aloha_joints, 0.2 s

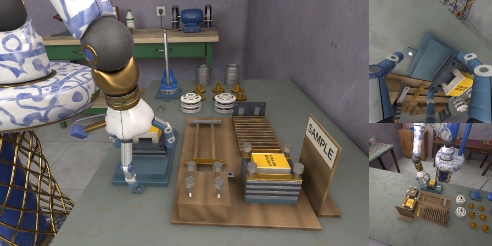R joints 53 43 23 116 -6 32 -119, 399 -161 54, 0 26 -96, 0 96 26, 120, tips 0 -68 146, 59 34 147, -59 34 146. Torso joints 576. Base. Camera 541 -579 355, -9 88 -47, 100 8 -3
[0.931, 0.757, 0.407, 2.031, -0.105, 0.552, -2.083, 0.85, 0.000, -0.068, 0.146, 0.059, 0.034, 0.147, -0.059, 0.034, 0.146, 0.576, 0.000, 0.000, 0.000]

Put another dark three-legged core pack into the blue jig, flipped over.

[0.938, 0.761, 0.406, 2.021, -0.107, 0.560, -2.089, 0.85, 0.000, -0.068, 0.147, 0.059, 0.034, 0.147, -0.060, 0.035, 0.147, 0.576, 0.000, 0.000, 0.000]
